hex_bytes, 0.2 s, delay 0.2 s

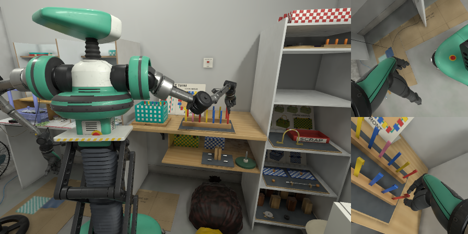R 376 347 1246, 17 99 -3, 18 0 98, 6, tips 15 31 125, 16 62 125, 6 44 74, -10 40 66, -21 39 60. L -722 642 934, 0 87 -50, 2 -50 -86, 96, tips 15 12 123, 21 -106 124, 4 -106 125, -13 -107 122, -28 -104 102. Base. Camera 1281, 0 30 95, 100 0 0

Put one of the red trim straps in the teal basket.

7FF800805800800800FFF8008378008017CA800800800800800800800800800800800800800800800800000800800800800800800800800800800800800800800800800800800
